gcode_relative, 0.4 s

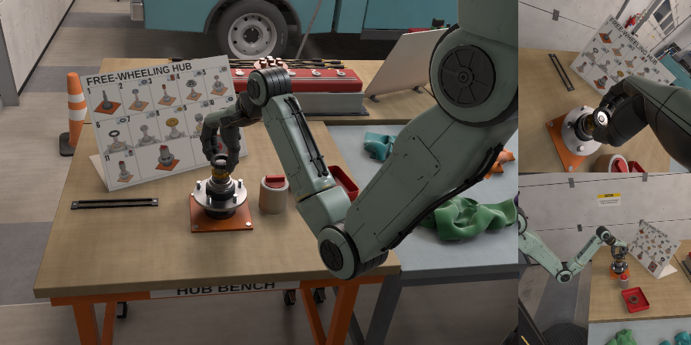R 627 -61 161, 0 0 -100, 100 -8 0, 45, tips 20 24 149, 31 88 150, 8 89 150, -14 52 68. Camera -103 557 774, 58 -59 -56, -68 -73 7

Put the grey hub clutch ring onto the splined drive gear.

G91 G1 X0.3 Y0.1 Z-3.4 A0.0 B0.0 C0.0 S30.1
M100 (thumb) 0.0 1.6 -0.4
M100 (index) 0.0 -1.2 -0.5
M100 (middle) 0.4 -1.5 -1.0
M100 (ring) 0.0 0.0 -1.1
